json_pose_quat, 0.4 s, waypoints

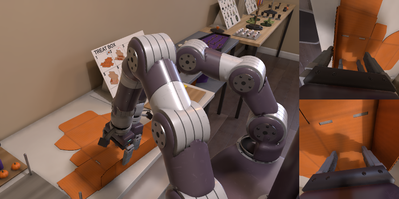R 483 -15 818, 0 24 -97, -100 0 0, 76. L 451 64 871, 20 1 -98, 98 2 20, 94. Base. Camera -73 502 1526, 55 -64 -53, -74 -67 4
{"right": {"position": [0.483, -0.015, 0.818], "rotation": [0.085, -0.702, 0.702, 0.085], "gripper": 0.076}, "left": {"position": [0.451, 0.064, 0.871], "rotation": [0.070, 0.697, 0.710, 0.074], "gripper": 0.094}, "base": [0.000, 0.000, 0.000]}

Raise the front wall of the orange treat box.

{"right": {"position": [0.481, -0.014, 0.810], "rotation": [0.083, -0.704, 0.699, 0.089]}, "left": {"position": [0.452, 0.064, 0.855], "rotation": [0.074, 0.696, 0.710, 0.075]}}
